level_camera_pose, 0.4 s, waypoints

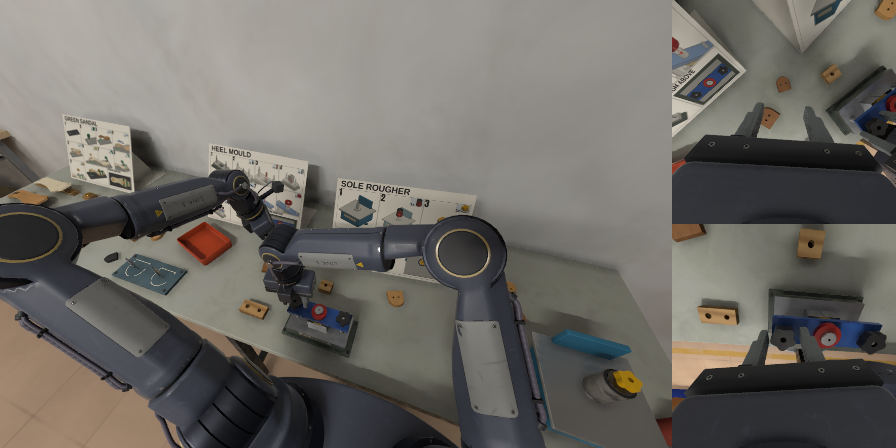R -105 589 303, 0 100 0, 99 0 -16, 44. L -171 533 481, 31 94 15, 45 0 -89, 58. Base. Camera 711, 0 71 71, 100 0 0
R474647326500600500599500484044 L457633370531594515545500411058 B500500500

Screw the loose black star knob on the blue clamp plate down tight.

R474647326500600500575500566044 L457633370531594516545500411058
